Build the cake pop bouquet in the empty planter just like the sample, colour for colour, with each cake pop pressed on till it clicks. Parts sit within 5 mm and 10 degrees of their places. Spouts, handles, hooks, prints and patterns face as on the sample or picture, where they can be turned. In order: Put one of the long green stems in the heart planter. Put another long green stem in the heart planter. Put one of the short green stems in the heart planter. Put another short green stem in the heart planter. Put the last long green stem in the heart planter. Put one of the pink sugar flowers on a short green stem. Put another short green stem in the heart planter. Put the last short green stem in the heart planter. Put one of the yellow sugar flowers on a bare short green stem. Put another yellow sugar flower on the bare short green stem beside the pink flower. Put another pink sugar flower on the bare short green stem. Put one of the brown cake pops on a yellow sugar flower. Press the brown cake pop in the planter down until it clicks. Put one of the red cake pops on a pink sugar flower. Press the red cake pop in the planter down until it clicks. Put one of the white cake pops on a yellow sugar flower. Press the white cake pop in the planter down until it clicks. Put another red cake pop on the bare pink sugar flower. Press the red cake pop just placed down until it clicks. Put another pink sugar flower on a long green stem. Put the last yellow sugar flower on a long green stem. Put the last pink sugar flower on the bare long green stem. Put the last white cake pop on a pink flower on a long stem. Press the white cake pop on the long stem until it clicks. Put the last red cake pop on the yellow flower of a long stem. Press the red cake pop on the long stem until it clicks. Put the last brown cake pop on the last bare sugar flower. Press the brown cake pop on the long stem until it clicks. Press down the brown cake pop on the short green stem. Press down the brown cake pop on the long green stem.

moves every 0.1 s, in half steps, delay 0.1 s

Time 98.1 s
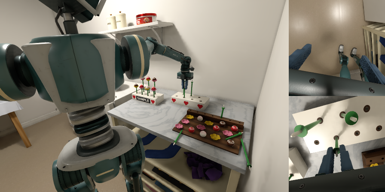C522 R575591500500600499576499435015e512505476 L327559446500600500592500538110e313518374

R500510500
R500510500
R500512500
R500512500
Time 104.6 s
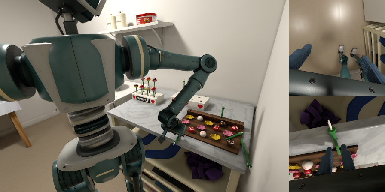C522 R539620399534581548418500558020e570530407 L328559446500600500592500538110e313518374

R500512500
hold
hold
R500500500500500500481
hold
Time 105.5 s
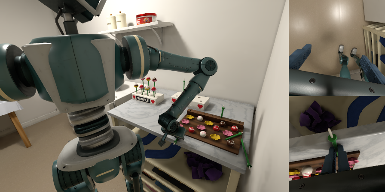C522 R539623399534581548418500558007e570532406 L328559446500600500592500538110e313518374

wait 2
R500488500
R500474500
R500452503499498501500
R501436507497492503500
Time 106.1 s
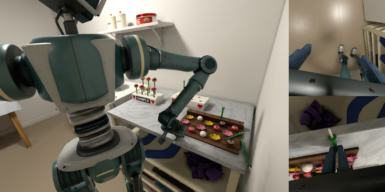C522 R539619399534581548418500558007e570531407 L328559446500600500592500538110e313518374

R508446520491474505500
R515464533486456508500
R517480539481448507500
R519490537479448507500
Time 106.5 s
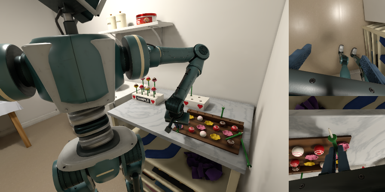C522 R542608404519586547407500537007e568519425 L328559446500600500592500538110e313518374

R520494539479446504500
R522494537479446501500e436460595
R522494534477446499500e432466582
R522494534479446498500e430466575
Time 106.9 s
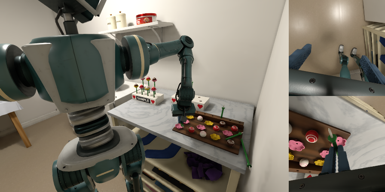C522 R546607412499593536400501496007e556508447 L328559446500600500592500538110e313518374

R523494536479448495500
R525494535479448492500
R527492535480446491500
R527492535482446490500
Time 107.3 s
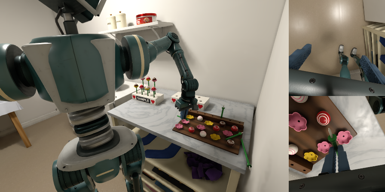C522 R551605420492598518410501457007e540501462 L328559446500600500592500538110e313518374

R529492536482446487500
R529492536483446485500
R529492536486446483500
R530492537488448481500
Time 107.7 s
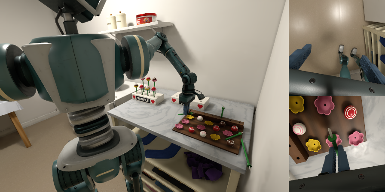C522 R558604428498600502436500423007e525500470 L327559446500600500592500538110e313518374

R533492538489448480500
R533492540492446480500
R533490540493446479500
R534490542496446479500
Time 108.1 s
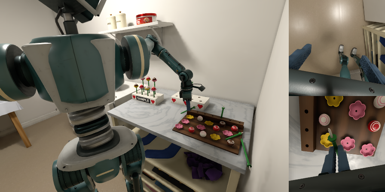C522 R565602437514599497472501404007e512502475 L328559446500600500592500538110e313518374

R533490543498448477500
R532490545499448479500
R532490545502446479500
R533490546505446479500
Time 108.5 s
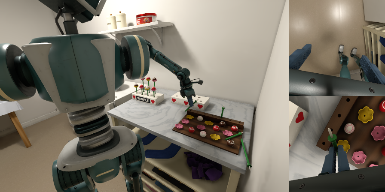C522 R572599446530595504512501401007e502507477 L327559446500600500592500538110e313518374

R531490547508446479500
R529488547510446479500
R527488549512446480500
R527488549512446480500
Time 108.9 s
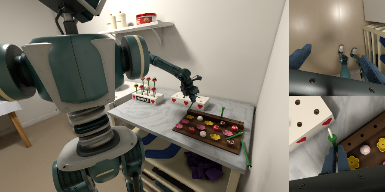C522 R579597457539589524551501414007e498517478 L327559446500600500592500538110e313518374

R527488549515446483500
R524488549516446485500e541532491
R523490547517446486500
R519490546520446489500
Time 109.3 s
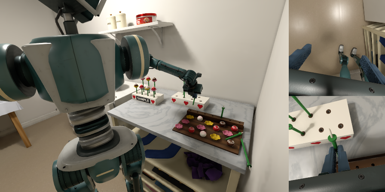C522 R585594468534580549582501442007e502526476 L328559446500600500592500538110e313518374

R515490544521446491500
R513492543521446493500
R510492540523446495500
R508492537521448496500e563516473
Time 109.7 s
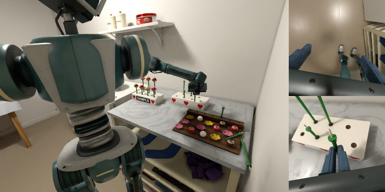C522 R588593478514569571598501480007e515533473 L327559446500600500592500538110e313518374

R504494530518456499500
R502496523514464500500
R501498516511476500500
R500498508506486500500
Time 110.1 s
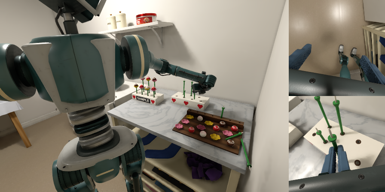C522 R589591484490559580599500512007e527537467 L328559446500600500592500538110e313518374

R498500504503494500500
hold
hold
hold
R500500503
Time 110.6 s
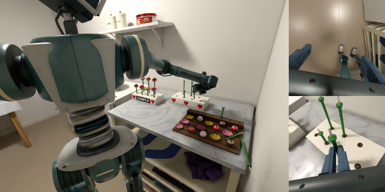C522 R589591484487557581599500516007e529538465 L327559446500600500592500538110e313518374

R500502506
R500504508501500501500
R498504510
R498504510503500500500
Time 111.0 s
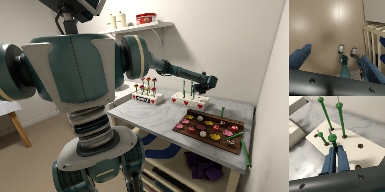C522 R589592486486556581599501516007e529538465 L327559446500600500592500538110e313518374

R498504510
R498504510503500500500
R498502510
R498502510503500500500
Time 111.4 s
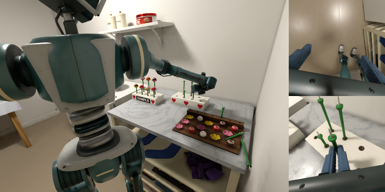C522 R588593488486555583599500516007e529538466 L328559446500600500592500538110e313518374

R498504510
R500506508503500500500
R500508508
R500508506
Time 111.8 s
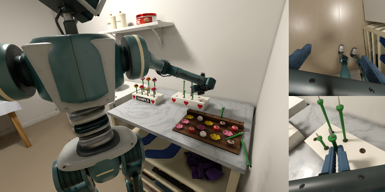C522 R588594490486553584599500516007e529538466 L328559446500600500592500538110e313518374

R499510501
R500510500
R500510500
R501510499
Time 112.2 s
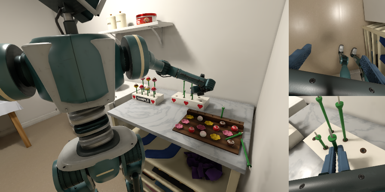C522 R588596491486553584599500517007e529539465 L327559446500600500592500538110e313518374

R501512499
R501512499
R501510499
R501510499e504498499
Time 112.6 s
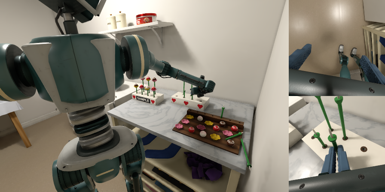C522 R588598491486553584599500517007e529540464 L327559446500600500592500538110e313518374

R501512499
R501512499
R501512499
R501510499
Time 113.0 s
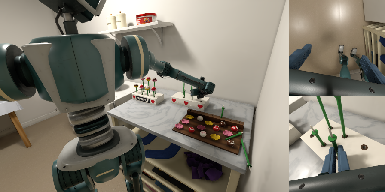C522 R588601491486553584599500517007e530541464 L327559446500600500592500538110e313518374

R501510499
R501510499
R501512499
R500512500
